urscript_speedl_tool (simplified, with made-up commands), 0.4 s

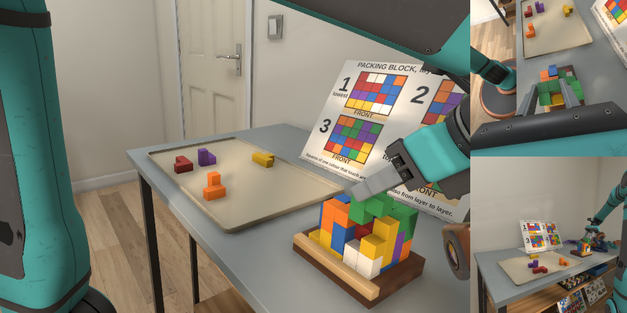R 177 174 355, -38 71 60, 85 0 53, 43. Camera 321, 0 35 94, 100 0 0

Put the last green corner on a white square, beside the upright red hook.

speedl(in_tool([-0.017, -0.001, 0.017, 0.00, 0.00, 0.00]), a=5)
rq_move(179)
